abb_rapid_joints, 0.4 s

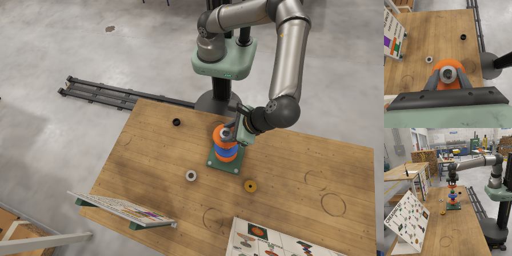R joints -71 57 -71 76 17 83 94, 548 214 1038, 4 -59 -81, -100 -7 0, 44. Torso joints 495. Base. Camera 801 279 1632, -36 -28 -89, -33 93 -16
MoveAbsJ [-70.7,57.0,-71.0,75.7,16.8,83.5,93.9], vmax, fine, tool0;
g_MoveTo 43.5;
Set_torso [495.3];
Set_base [0.0,0.0,0.0];

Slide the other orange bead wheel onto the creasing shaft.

MoveAbsJ [-70.8,58.7,-69.6,77.8,17.8,80.4,94.9], vmax, fine, tool0;
g_MoveTo 33.4;
Set_base [0.0,-0.2,0.0];
